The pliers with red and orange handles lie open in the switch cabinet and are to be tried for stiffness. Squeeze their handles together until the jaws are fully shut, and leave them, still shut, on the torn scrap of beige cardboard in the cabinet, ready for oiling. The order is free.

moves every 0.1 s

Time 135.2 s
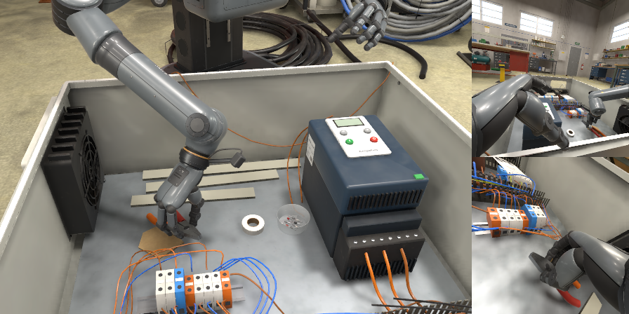C538 R469658391504600495430499429022t518525623i525562625m506564624r486543556e421559446 L561583469430556455475540588096t517513622i529394624m506393625r482393621e616563596

R490501500501481502500
R493502500502481503500
R495504499503482504500
R497505500502483505500
R499507500501484504500
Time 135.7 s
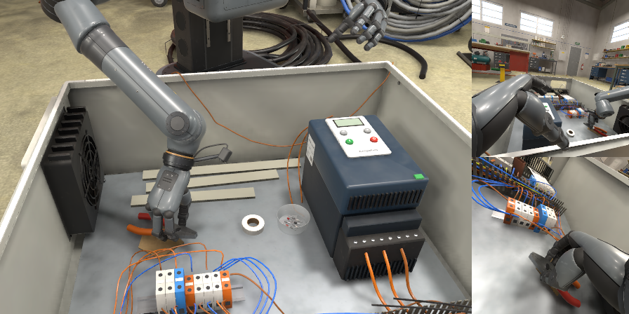C538 R465659391500600499456499410022t518525623i525562625m506564624r486543556e416554448 L561583470430556455475540588096t517513622i529394624m506393625r482393621e616563596

R499510500501485503500
R499510499501489503500
R501507500501494502500
R501503500
hold
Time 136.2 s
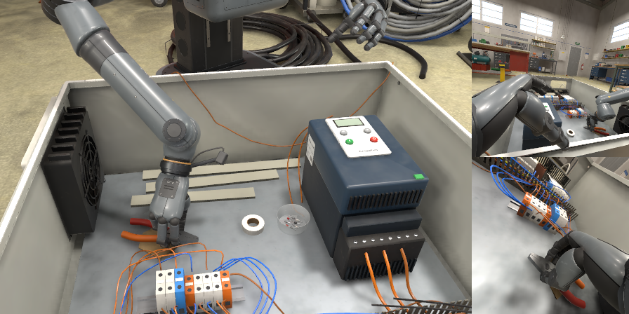C538 R465664391495600501475499403022t518524623i525562625m506564624r486543556e417555448 L561583470430556455475540588096t517513622i529394624m506393625r482393621e616563596

hold
R500501500t502529490i499484494m500488495
Rt500510498i500495499m500496499
Rt500499500i500501500m500501500
Rt500499500i500501500m500501500
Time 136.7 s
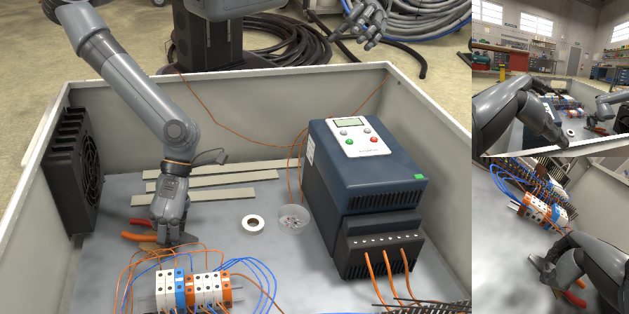C538 R465664391495600501475499403026t518522624i525564625m506565624r486543556e417556448 L561583470430556455475540588096t517513622i529394624m506393625r482393621e616563596

Rt500499500i500502500m500502500
Rt500499500i500502500m500502500
Rt500496500i501507500m500506500r500499502
Ri501508500m500507501r500499505
Rt499499500r500499505
Rt499501500m500502500r500499506
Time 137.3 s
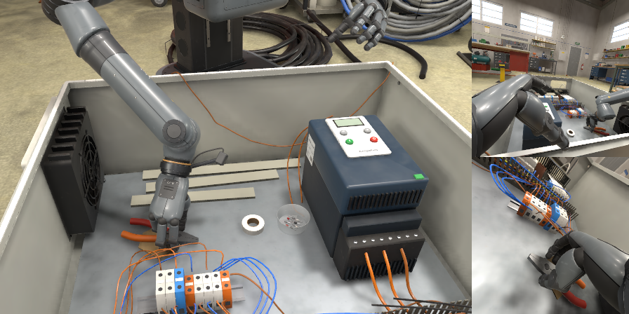C538 R465664391495600501475499403038t518518624i526572625m506573625r487541561e417556448 L561583470430556455475540588096t517513622i529394624m506393625r482393621e616563596

R500498500t499502500r500499505
R500493500r500499504
R500486501
R499479502499500500500r500500501
R499475504499500499500r500500501
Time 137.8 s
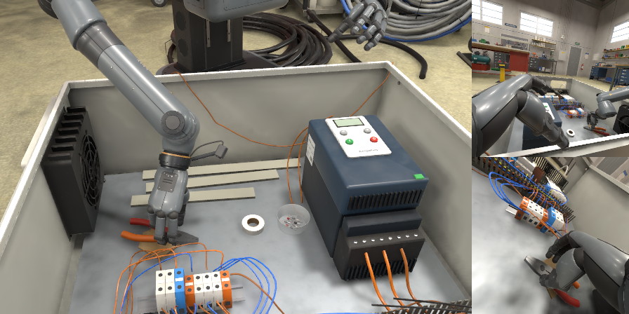C538 R465659391495600500475499403036t517520624i526573625m506573624r487540566e415552449 L561583470430556455475540588096t517513622i529394624m506393625r482393621e616563596

R499472507497500499500
R498469510495500498500
R497470511493500497500
R497473510492500497500
R498476508492500497500
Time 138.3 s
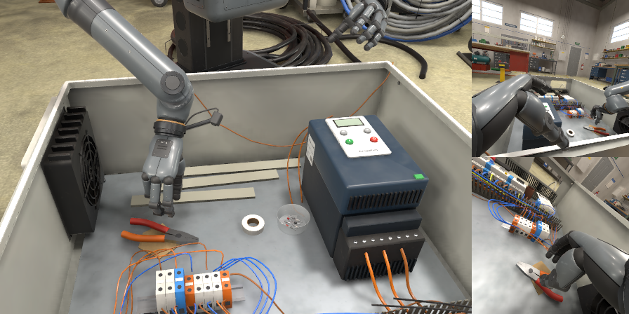C538 R464643396499599489475489404036t517520624i526573625m506573624r487540567e410539454 L561583470430556455475540588096t517513622i529394624m506393625r482393621e616563596

R498479506493500498500
R499488503496500499500
R500496501
hold
hold
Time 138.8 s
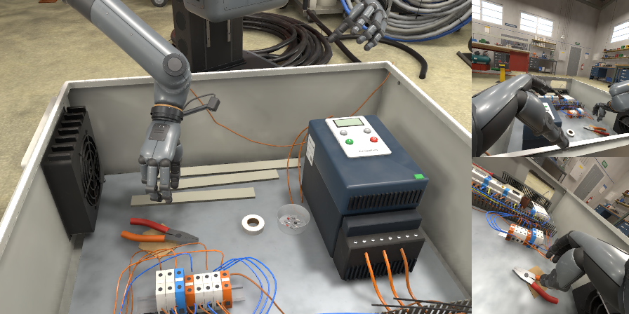C538 R464637397501598483475483405036t517520624i526573625m506573624r487540567e408534457 L561583470430556455475540588096t517513622i529394624m506393625r482393621e616563596

hold
hold
hold
hold
hold
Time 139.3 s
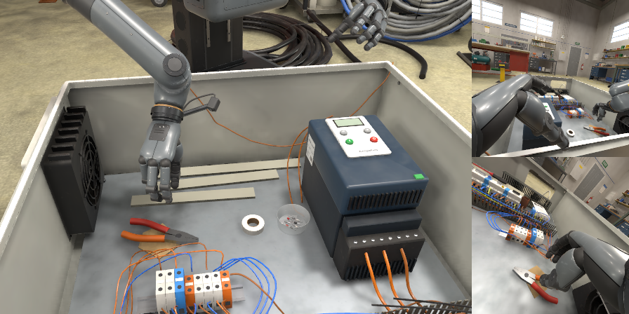C538 R464637397501598483475484405036t517520624i526573625m506573624r487540567e408534457 L561583470430556455475540588096t517513622i529394623m506393625r482393621e616563596

done
